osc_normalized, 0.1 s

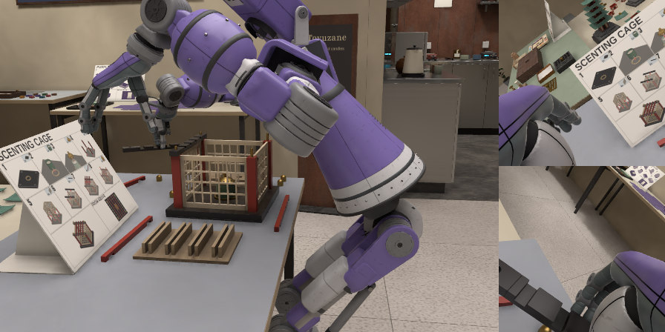R 552 -265 136, 1 0 -100, 54 -84 1, 21, tips 15 29 124, 24 65 125, 6 65 125, -10 41 61. L 368 440 325, 0 0 -100, -100 0 0, 96, tips 15 12 123, 21 -106 124, 4 -106 125, -13 -107 122. Base. Camera -21 1302 481, 17 -95 -25, -99 -17 -2

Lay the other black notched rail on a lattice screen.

[-0.045, 0.061, 0.065, -0.001, 0.003, 0.111, 0.87, 0.000, 0.000, 0.000, 0.000, 0.000, 0.000, 0.000, 0.000, 0.000, 0.000, 0.000, 0.000, 0.000, 0.000, 0.000, 0.000, 0.000, 0.000, -1.00, 0.000, 0.000, 0.000, 0.000, 0.000, 0.000, 0.000, 0.000, 0.000, 0.000, 0.000, 0.000, 0.000, 0.000, 0.000]
